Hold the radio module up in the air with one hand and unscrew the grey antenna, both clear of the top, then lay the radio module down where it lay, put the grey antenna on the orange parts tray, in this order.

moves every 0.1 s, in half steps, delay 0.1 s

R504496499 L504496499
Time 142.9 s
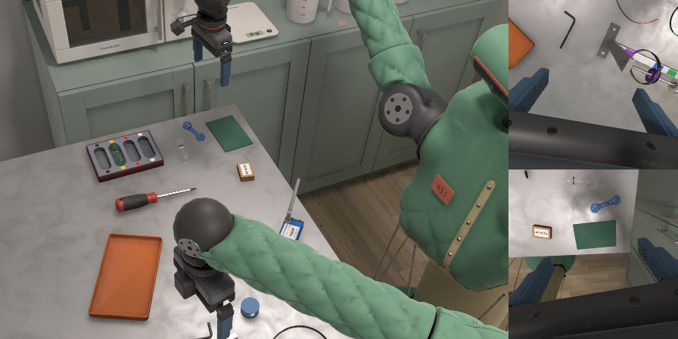C544 R492728573500600500442500582110e576674668 L497725401500600500558500418110e614688357

R506496491500498500500 L512494516504496499500
R511494480502494501492 L527492540512492495497
R516492463502488499500 L543490571521488491500
R522490450502484499492 L557490598530482489493e495516495
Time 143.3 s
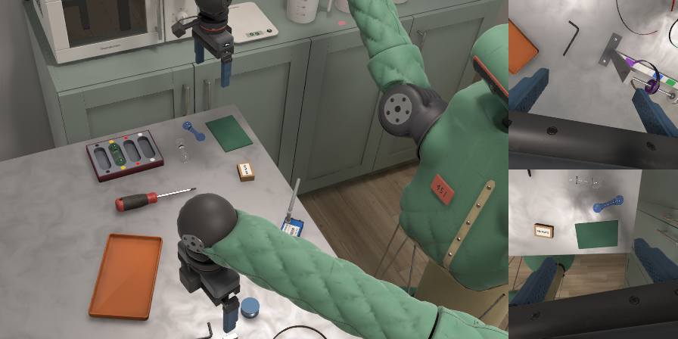C544 R493727571500600501440499580102e575673668 L500724407503600505561502421107e615688357

R526490443502482499500 L563490614533480486500e498518493
R528490441504480499491 L567494621536478483497e493524494
R527490439504480499500 L567500621536478481500e492532492
R524490440502480499492 L566508617534480480497e492538490
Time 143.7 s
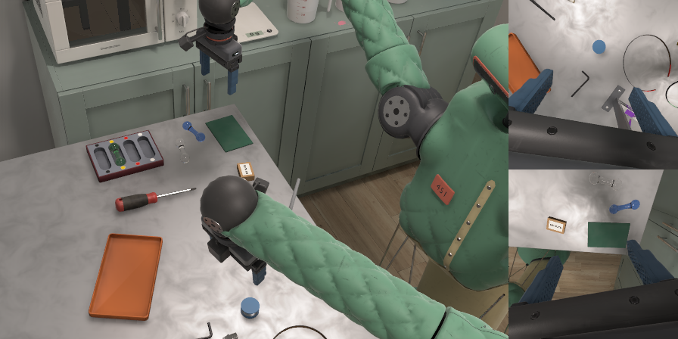C544 R498726559501600504430498572085e568671663 L512723430510596528572512432100e616691355

R524488440502482499500 L566516617535480478500e488542491
R526490441503482497492 L566526617536480474496e487554488
R526490441503482497500 L564536610538480473500e485562488
R526490441503480497492 L561548607539480471497
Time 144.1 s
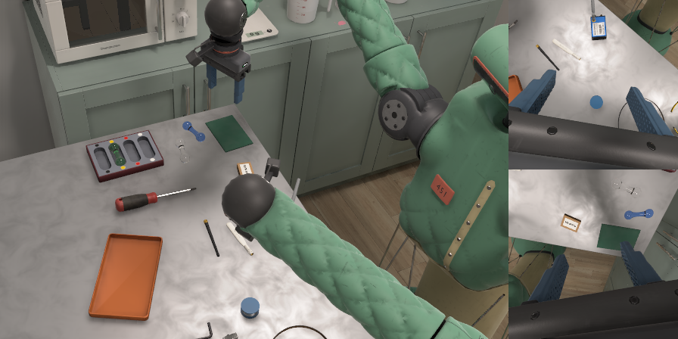C544 R502725547502600507421498562069e561666656 L525728453519584551583514446093e616698352

R526490441502480499500 L555562597537480470500
R524490440501480498491 L547576587535482468497e481604487
R524490440501482496500 L539590570535484470500e485612488
R526488443503482497492 L531600556532486471496e489620489
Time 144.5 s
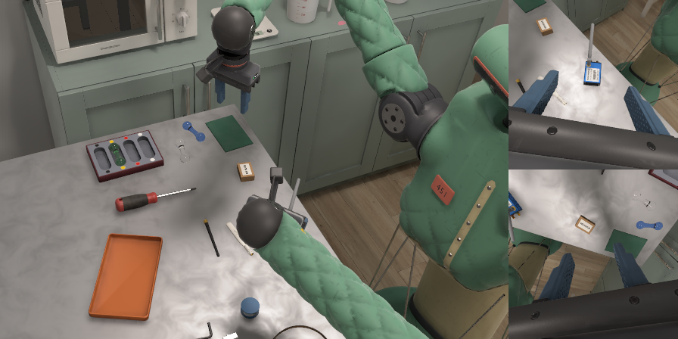C544 R506723536502600509414498551052e556658647 L534739470525567570591508459087e614713348

R526488441503482497500 L523600537525490478500e489608495
R526488441503480497492 L515586521511496489497
R524492448501484496500 L510566511
R519492461501488498500 L505544503
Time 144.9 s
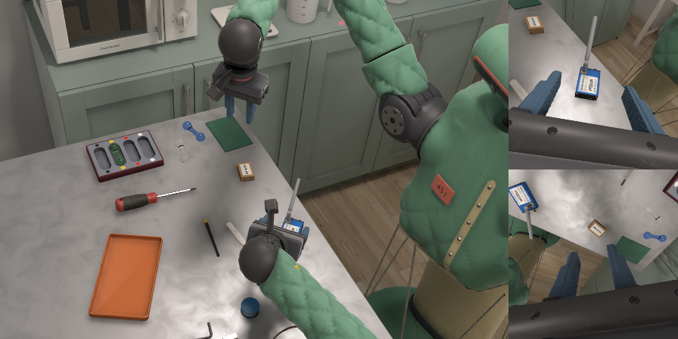C544 R511721522504599512407499538036e552650635 L539761479530550581594500466080e613732346

R512494476500492500500 L504524501
R507494489500496500500 L502510501
hold
hold
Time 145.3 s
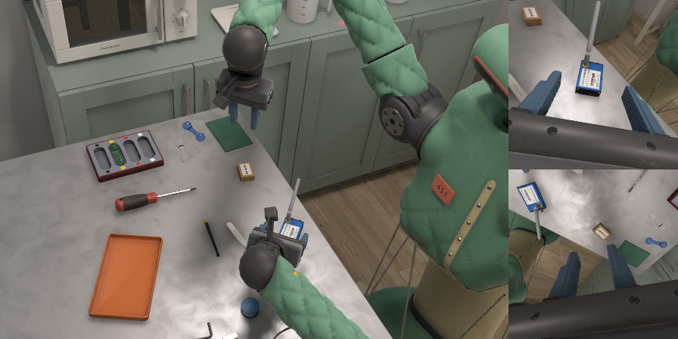C544 R513721518504599513406500533036e551647630 L539766479529550581594500466080e613737346

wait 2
R504496499
R506494500 L505494497
R506494500 L507494498
hold
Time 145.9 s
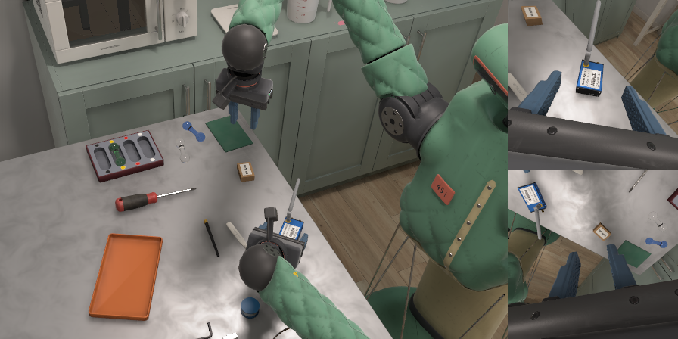C544 R513721518504599512406500534036e551647630 L539766479529550581594500466080e613737346

R504496499
hold
L502498501
L506512510
L509530521e488516507
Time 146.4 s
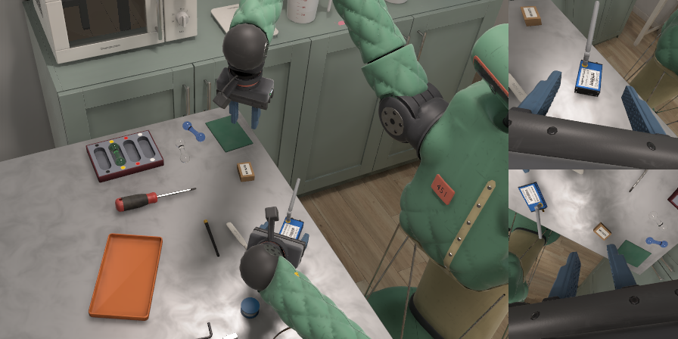C544 R513721518504599512406500534036e551647630 L539765479529550581594500466080e613736346

L512550532502498501500e485526510
L513556537501498502490e482536514
L514554535e482536514
L512538526500498500482
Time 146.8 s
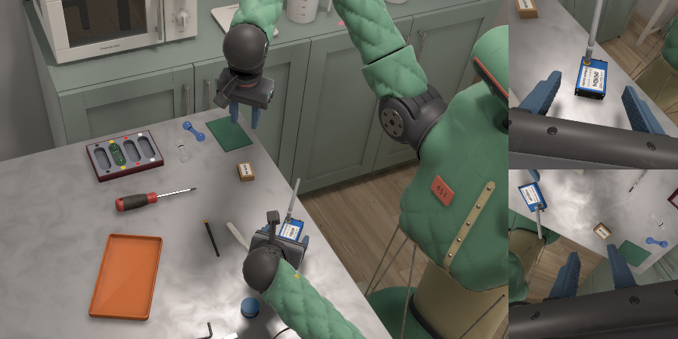C544 R513721518504599512406500534036e551647630 L541775485529550582594500467080e611741348

L510526517
L506514510
L503506503499500502500
hold
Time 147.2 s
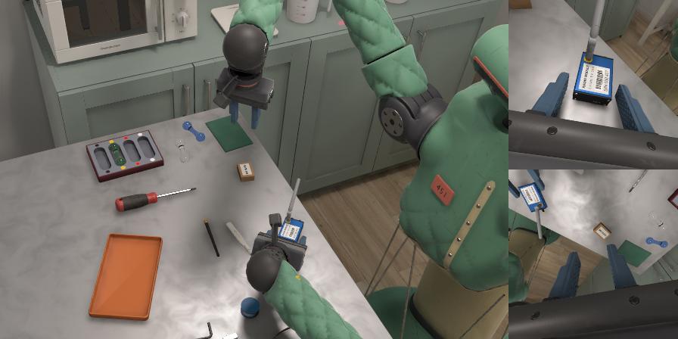C544 R513721518504599512406500534036e551647630 L542781489528549582595500468062e609744349

hold
L502496499500500500460
L502496501500500500460
L502496501500500500460
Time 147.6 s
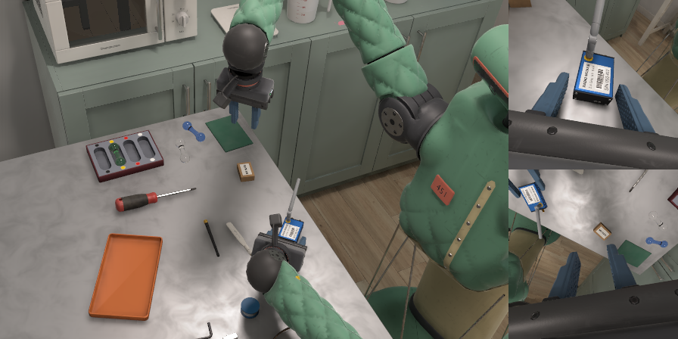C544 R513721518504599512406500534036e551647630 L542782489528550582595501468061e609744349

L504498501500500500490
L504498499500500500490
L504498499500500500490
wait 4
R512498478 L502484499
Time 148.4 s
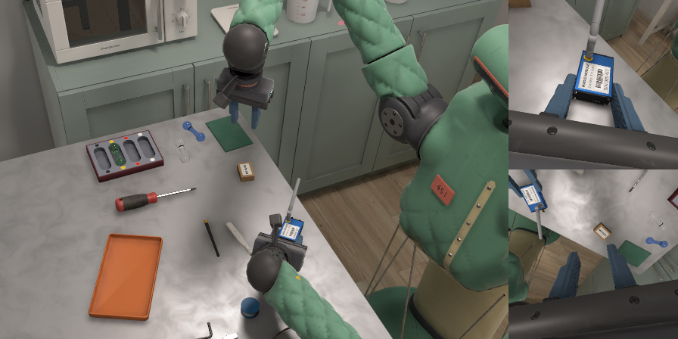C544 R513721518504599512406500534036e551647630 L542782489528550582595500468045e609744349

R523502454e469490454 L500470500
R534510428e446496438 L492448498
R536522419e427512431 L478436496
R533546422e431508426 L460434496
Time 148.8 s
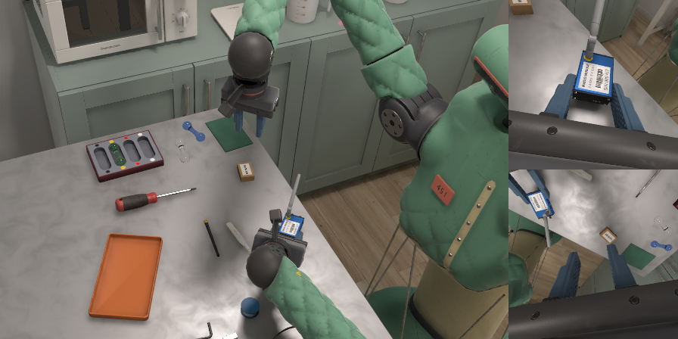C544 R516722510504599513406499534036e547645624 L542777489528550582595500468045e609741349

R527572439e428522435 L446444494
R520588462e426538451 L439452496
R513594481 L438458494
R507584489 L447466496500502500500
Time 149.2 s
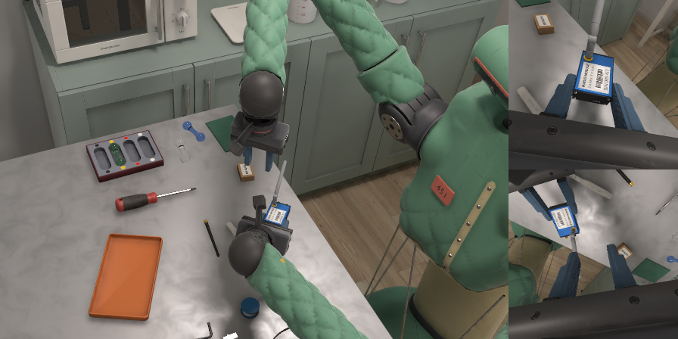C544 R521735497504599513406499534036e534649612 L531765488528550582595500467045e604736353

R508568494498500499492 L464474495
R507548496 L484482498
R504532499
R502516501
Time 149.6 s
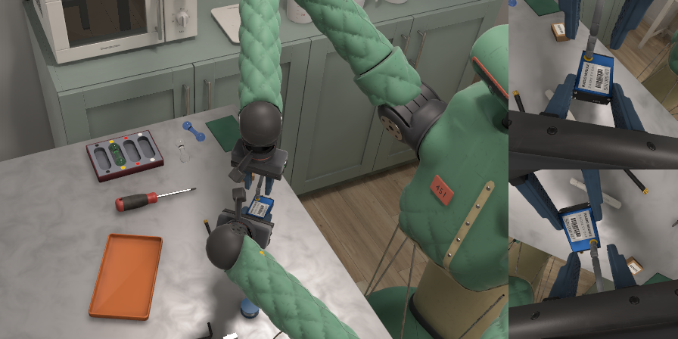C544 R522750496505599512406500534028e528652607 L522760487529550582594500467045e599734357

R502504501
hold
L502498499
hold
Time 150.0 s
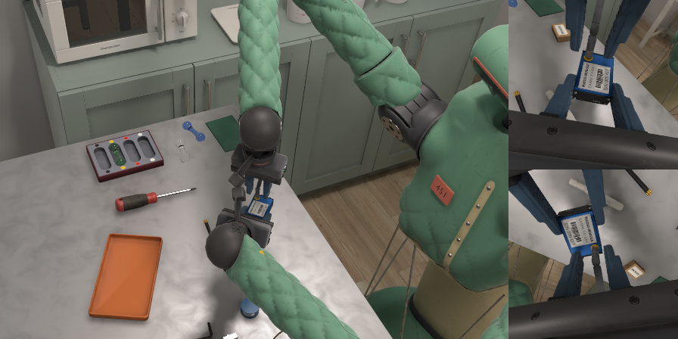C544 R522753496505599512406500534028e527653607 L522760487529550582594500467045e599734357

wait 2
R501508502500498500494
R501516504500498500490
R501514502
R502506501500500500482
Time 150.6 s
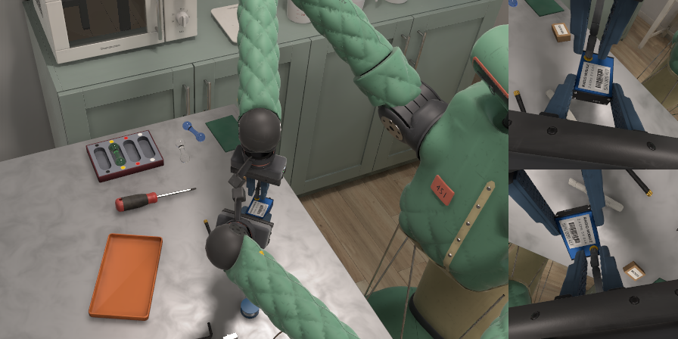C544 R522754496504599512406500533018e526653607 L522760487529550582594500467045e599734357

hold
hold
R504498501
hold
R504498501500490500500
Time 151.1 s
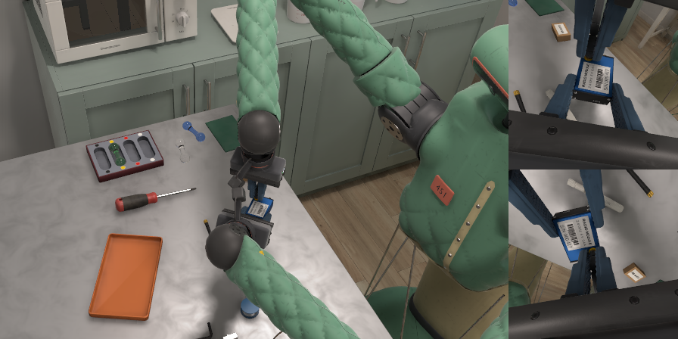C544 R522756496504599512406500533009e526654607 L522760487529550582594500467045e599734357

R504498501500476500500
R504498499500456500500
R504498499500436500500
R504498499499414502500
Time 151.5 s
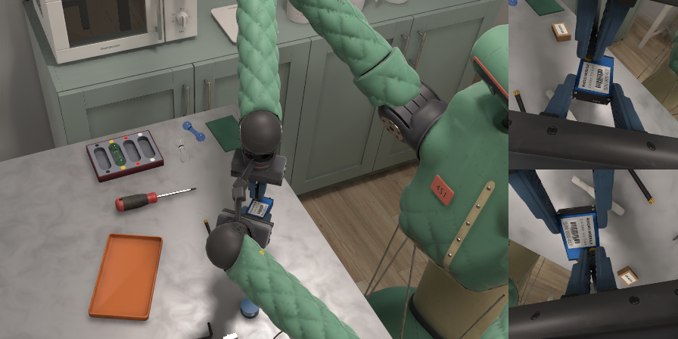C544 R522756496502599512402500517009e525655607 L522760487529550582594500467045e599734357

R502498501499396502500
R502496501500386500500e469548515
R502496501500384500500
R502496501500384500500
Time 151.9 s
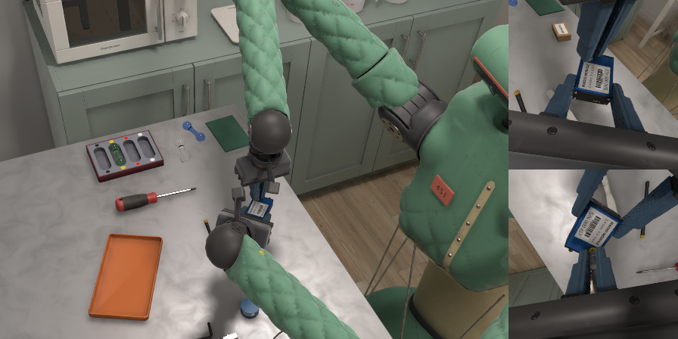C544 R522755496494599511413500451009e521662611 L522760487529550582594500467045e599734357

R502496499499384502500e479552525
R504496499499386502500 L504496499501500502500
R502496499499386502500
R502494499500386500500e483556533
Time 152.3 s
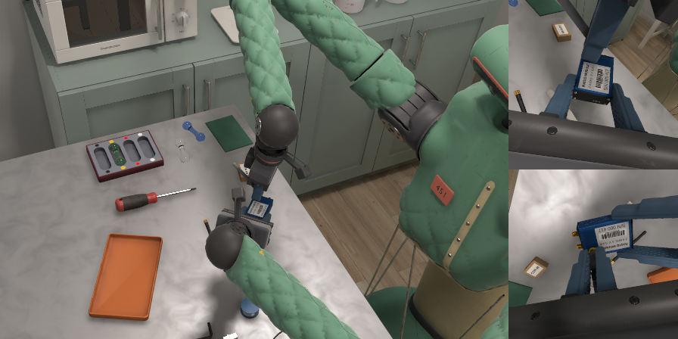C544 R522755496488599504467499406009e518672617 L522760487529550582594500467045e599734357

R502496499500388500500
R502496501500390500500
R502496499500390500500e487552526
R502496499500392500500
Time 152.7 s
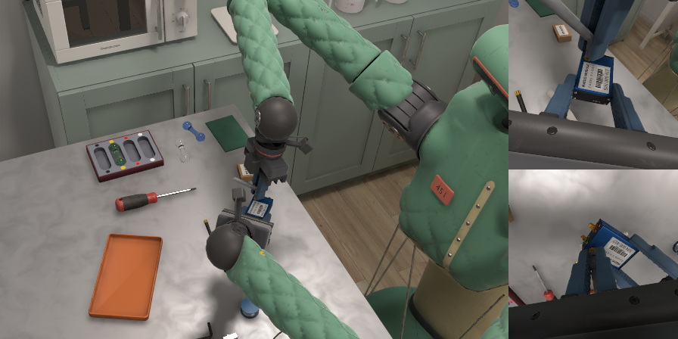C544 R522755496489599493554500416009e516682624 L522760487528550582594500467045e600735356

R502496499500390500500
R504496499500402500500e487538509
R504496499498420499500
R502496499498450499500
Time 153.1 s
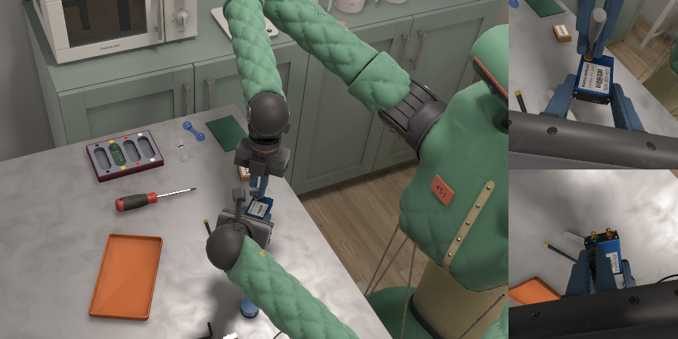C544 R522755496496599488595500468009e515690628 L522760487528549582594501467045e600735356

hold
hold
hold
R504496499500500500519
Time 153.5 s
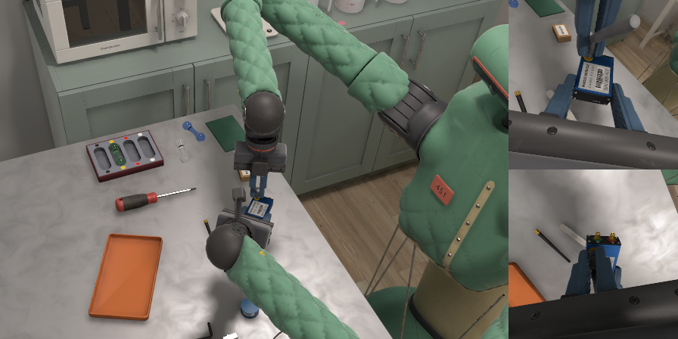C544 R522755497500599487600500497009e514692629 L522760487528550582594500467045e600735356

hold
R502496499
hold
R502496499
R504470499502512499500
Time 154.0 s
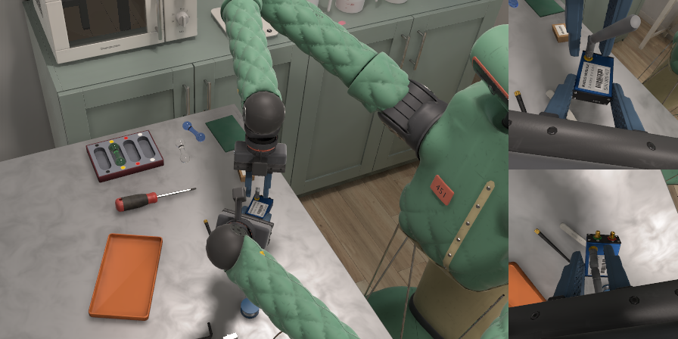C544 R522755496500599487600500497028e514692629 L522760487528550582594501467045e600735357

R504434501507526498500
R504414499512554495500e507450475
R504420499512584493500
R504448499512604493500
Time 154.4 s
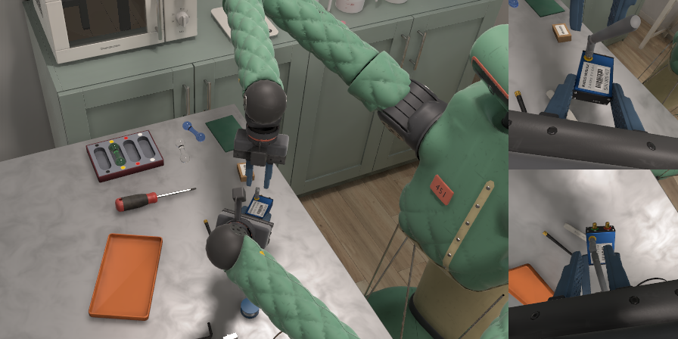C544 R522745497500600491597498477028e516686627 L522760487528550582594501467045e600735356

R502474501510614494500
R502494501507616496500e512458478
R502498501505620497500
R504498499502624499500
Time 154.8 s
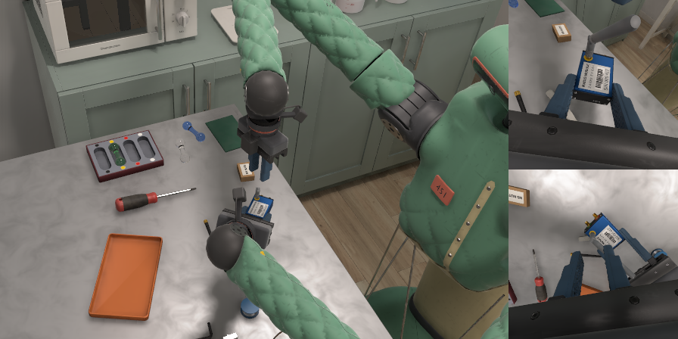C544 R522738496500600498554498416028e520674623 L522760487528550582594501467045e600735357

R504494499502624501500e519458484
R504496499502624501500
R502496499501622498500
R502498499501624498500
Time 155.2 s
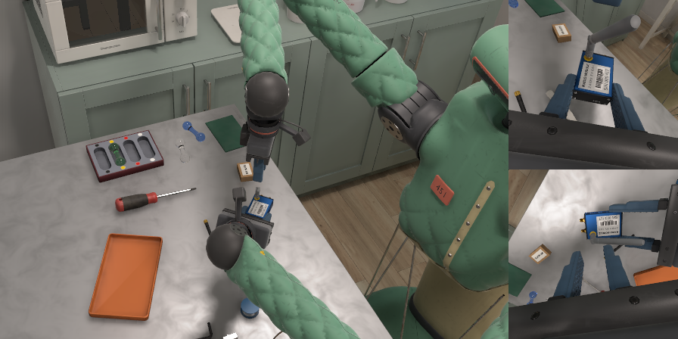C544 R522738496500600499480499402028e525666622 L522760487528550582594501467045e600735357

R502496501500622500500
R504496501500624500500
R504496499500622500500
R504496499500620500500
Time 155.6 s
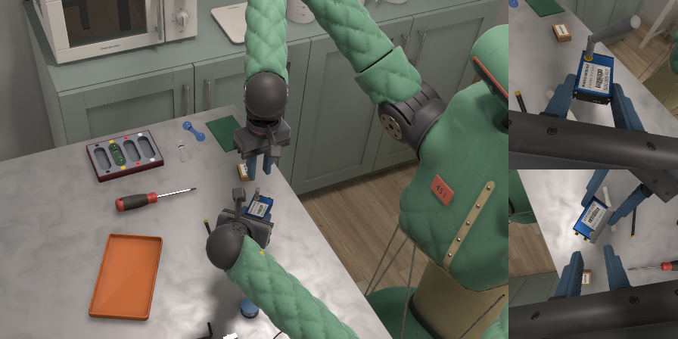C544 R522738496500600499407500463028e533654620 L522760487528550582594501467045e600735357

R502496499500624500500
R502496501500624500500
R504496501501622498500
R504496499501618498500e562428440
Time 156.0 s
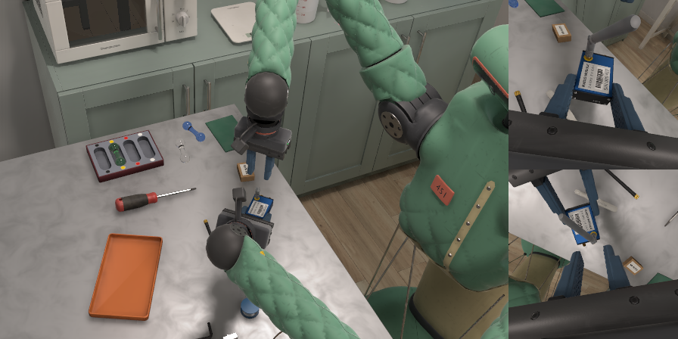C544 R522738496500600499412500548028e545640614 L522760487528550582594501467045e600735357

R502498499500620500500
R502496499500616500500e544450445
R504496501500618500500e512480470
R501498502500616500500e491500487
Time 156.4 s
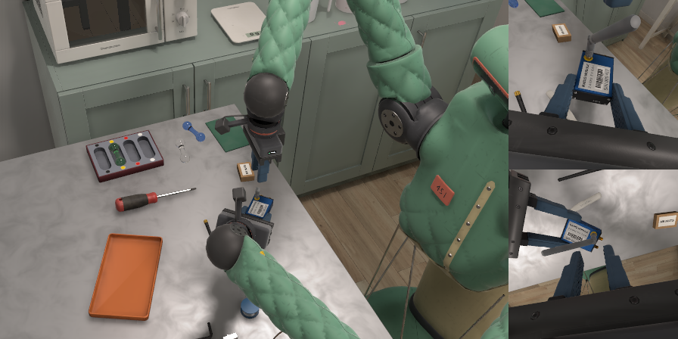C544 R522738496500600499478501597028e560626604 L522760487528550582594501467045e599735357

R501498502498616499500e488502491
R502496499496618499500e492502492
R505496497495616497500e493500494
R504504499493616496500e491502494
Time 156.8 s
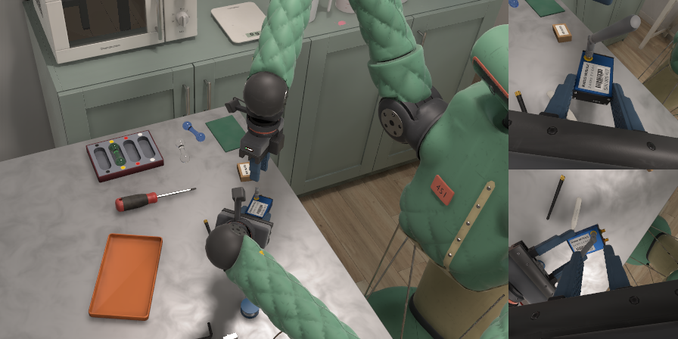C544 R521738497500600498557502582028e561626604 L522760487528550582594501467045e599735357

R504528499491610495500e482504491
R502556501489602495500e468512487
R502572501489574495500e446530494
R502568499489548495490e433540503
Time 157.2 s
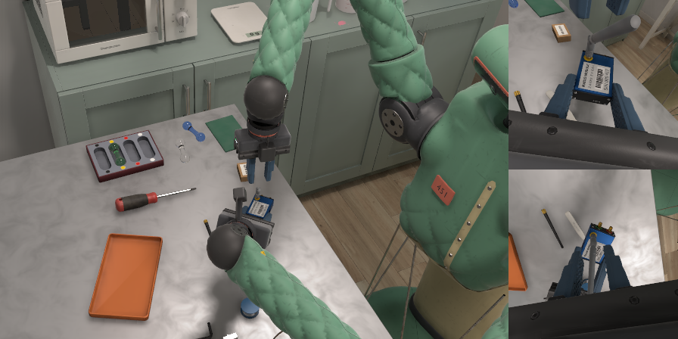C544 R522744496500600492598502518028e560626604 L522760487528550582594501467045e599735357

R504550499492522498500e439538504
R504526499e456528501
R506508500e472516497
R504498499500500500500e481508493
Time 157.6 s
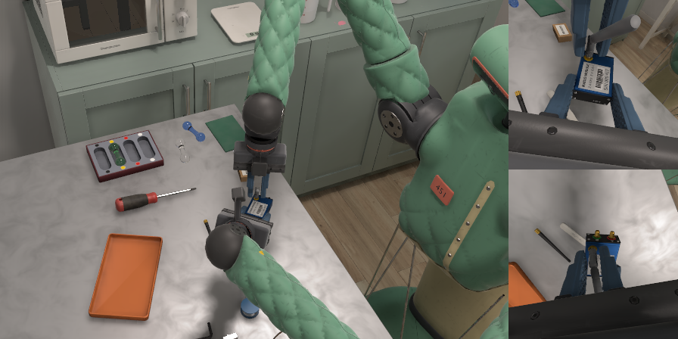C544 R522755496500599487600500497018e551632607 L522760487528550582594501467045e599735357

hold
hold
hold
hold
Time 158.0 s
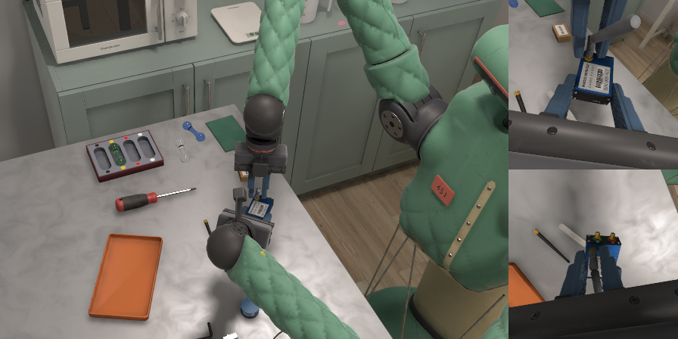C544 R522756496500599487600500497018e551633607 L522760487528550582594501467045e600735357

hold
R504496499500500500482
hold
hold
R502498501
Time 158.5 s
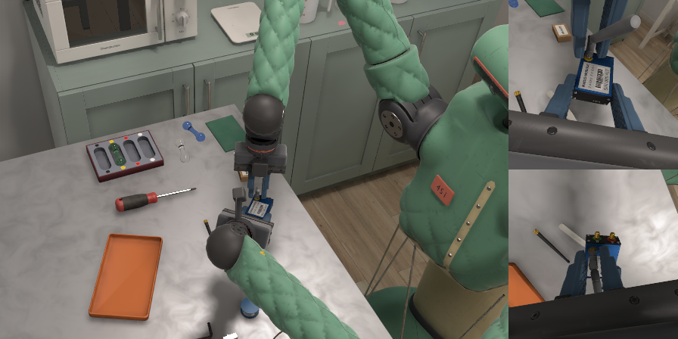C544 R522756496500599487600500497018e550633607 L522760487528550582594501467045e599735357

hold
R504498499499482502500
R504498499499454502500
R504498499500420500500
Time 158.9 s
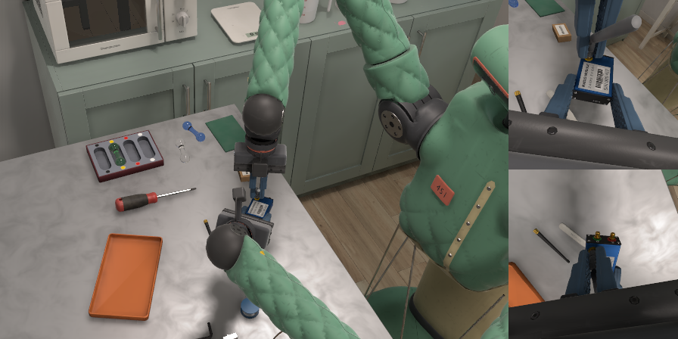C544 R522756496500599486600500501009e550634608 L522760487528550582594501467045e599735357

R502498501500394500500
R502498501500378500500
R504498499499374502500
R507496498498376501500
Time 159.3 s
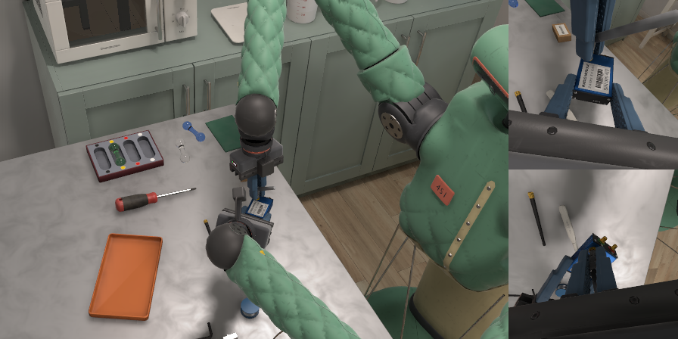C544 R522756497508599490577500564009e535650617 L522760487528550582594501467045e599735357

R507494498498374499500
R504496499500376500500
R502496499500374500500
R502496499498374499500e457540476
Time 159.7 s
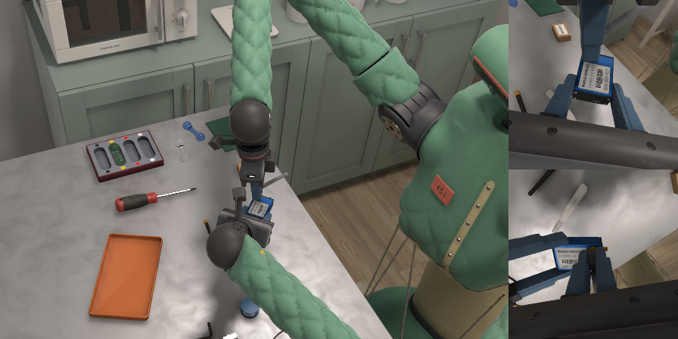C544 R522755496513599500499500600009e524662616 L522760487529550582594500467045e600734357

R502496499498374499500
R504496499498376499500 Le495502505
R504494499498376501500e470530482
R504494499498376501500
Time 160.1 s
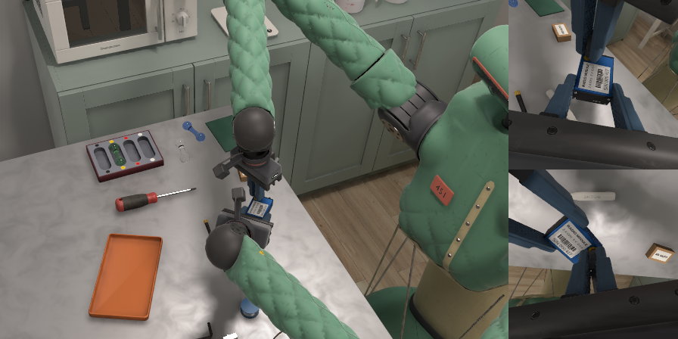C544 R522756496508599510421500562009e518668613 L522760487529550582594500467045e599734357

R504496499500374500500e473534491
R504494499500372500500
R502494499498374499500
R504494499498374499500e484538512
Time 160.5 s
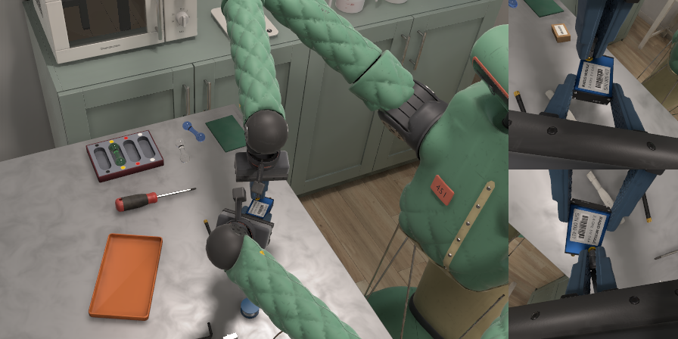C544 R522755496497599513402500479009e514673612 L522760487529550582594500466045e600734357

R504494499500380500500
R504494499500384500500e487544519
R505494497498384499500
R504494499498384499500
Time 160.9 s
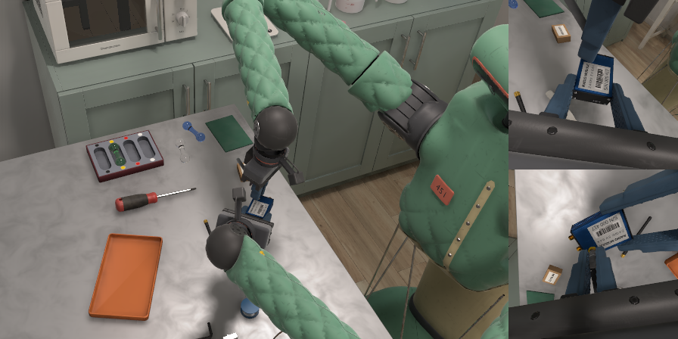C544 R522755496488599506453500412009e512680616 L522760487529549582594501467045e600734357

R504494499498388499500e493546527
R504494499498388499500
R504494499499386502500e495548528
R504494499499388502500
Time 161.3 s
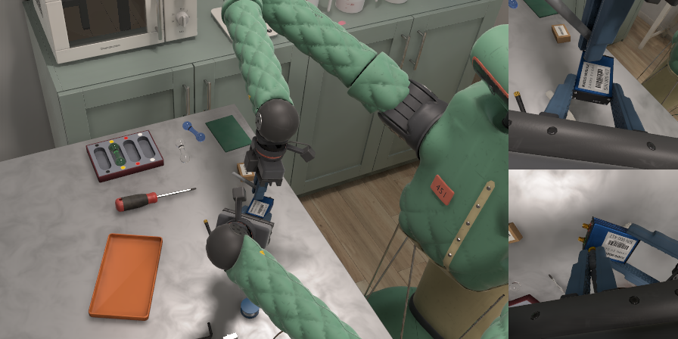C544 R522755496488599496532500405009e512688623 L522760487529549582594500467045e600734357

R504494499498392499500e496542522
R504492499498392499500
R504494499498400499500e493536511
R504494499498414501500
